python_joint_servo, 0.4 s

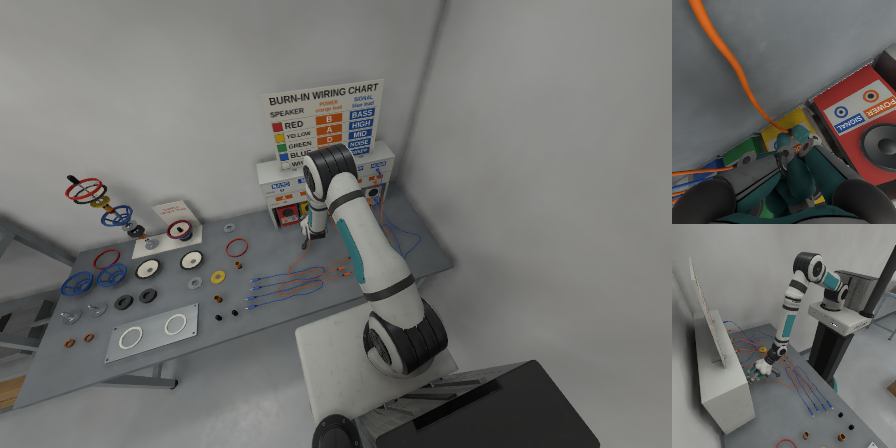R joints -8 58 108 14 -30 -5, 687 62 39, 70 -2 -72, 72 -2 70, 32, tips 0 37 63, -17 12 78, 11 14 146, -11 13 147, 13 2 77. Torso joints 780. Base. Camera 13 163 918, 57 -20 -80, -33 -94 0
arm.servo_j([-0.145, 1.006, 1.889, 0.238, -0.530, -0.079])
arm.gripper.move(0.032)
arm.move_thumb(0.000, 0.037, 0.063)
arm.move_index(-0.017, 0.012, 0.078)
arm.move_middle(0.011, 0.014, 0.146)
arm.move_ring(-0.011, 0.013, 0.147)
arm.move_little(0.013, 0.002, 0.077)
torso.move(0.780)
base.move(0.000, 0.000, 0.000)

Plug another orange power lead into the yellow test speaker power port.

arm.servo_j([-0.144, 1.008, 1.886, 0.236, -0.529, -0.078])
arm.gripper.move(0.010)
arm.move_thumb(0.000, 0.034, 0.088)
arm.move_index(0.006, -0.002, 0.024)
arm.move_middle(0.004, 0.008, 0.144)
arm.move_ring(-0.001, 0.007, 0.144)
arm.move_little(-0.005, 0.005, 0.020)
